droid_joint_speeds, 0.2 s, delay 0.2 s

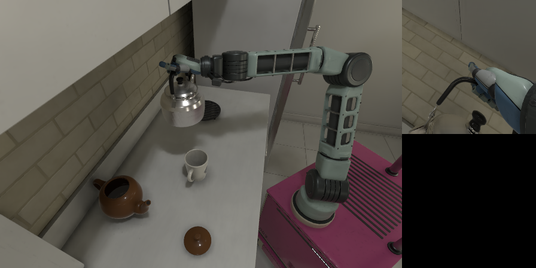R joints 129 25 112 97 84 -15 -99, 759 -459 378, 72 -32 -61, 48 -41 78, 0, tips 46 84 65, 19 34 48, 5 34 44, -10 32 39, -24 30 41. Camera 951 129 700, -34 -65 -68, -87 49 -3

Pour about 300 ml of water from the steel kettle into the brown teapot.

[0.26, 0.16, -0.03, 0.11, -0.24, 0.04, 0.07, 1.00, 0.000, 0.000, 0.000, 0.000, 0.000, 0.000, 0.000, 0.000, 0.000, 0.000, 0.000, 0.000, 0.000, 0.000, 0.000]
